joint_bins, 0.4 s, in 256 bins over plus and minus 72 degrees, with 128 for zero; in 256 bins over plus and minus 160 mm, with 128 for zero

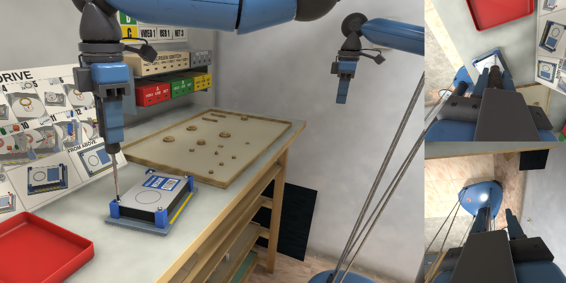R joints 4 -35 137 0 -101 -1, 221 -225 150, 1 0 -100, -5 -100 0, 45. L joints 21 42 52 0 -94 35, 634 424 184, 0 1 -100, 82 -57 0, 30. Torso joints 845. Base. Camera 300 830 360, 31 -88 -36, -94 -34 2

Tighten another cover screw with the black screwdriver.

128 128 128 128 128 128 123 128 128 128 128 128 38 0 128 128 128 128
